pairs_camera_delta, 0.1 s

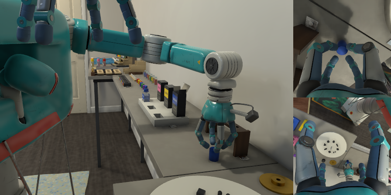R -85 -79 288, -1 97 25, 15 -25 96, 126, tips 0 -73 123, 72 0 123, 0 72 123, -72 0 123. L 182 128 624, -2 97 26, -5 26 -96, 29, tips 0 21 121, 20 0 121, 0 -21 120, -20 0 121. Base. Camera 321, 1 -97 -25

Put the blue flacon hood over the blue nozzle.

R: position x=+0 y=+0 z=+0 | L: position x=+0 y=+11 z=+3 rotation rx=+0.0 ry=+0.0 rz=-0.1 grip=+8 thumb thumb_x=+0 thumb_y=+4 thumb_z=+2 index index_x=+6 index_y=+0 index_z=+3 middle middle_x=+0 middle_y=-6 middle_z=+3 ring ring_x=-6 ring_y=+0 ring_z=+3 | base forward=+0 left=+0 turn_left=+0.0
